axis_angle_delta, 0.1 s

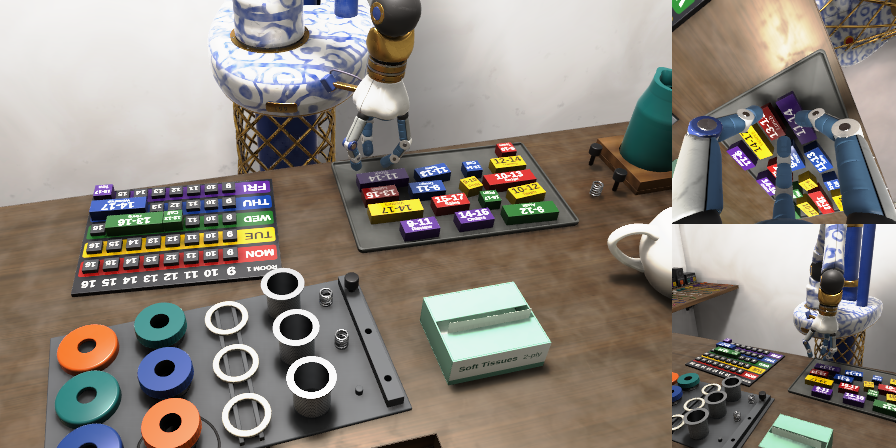R 382 209 75, 6 -8 -99, -70 71 -10, 38, tips 0 -36 147, 20 11 146, -20 11 146. Base. Camera 1272 171 706, -75 -2 -66, -4 100 1

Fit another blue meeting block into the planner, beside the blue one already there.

position: -2.4 6.1 -0.1; rotation: 0.02 0.02 1.00 19.5; gripper: 3.8; thumb: 0.0 0.0 0.0; index: 0.0 0.0 0.0; middle: 0.0 0.0 0.0
base: 0.0 0.0 0.0
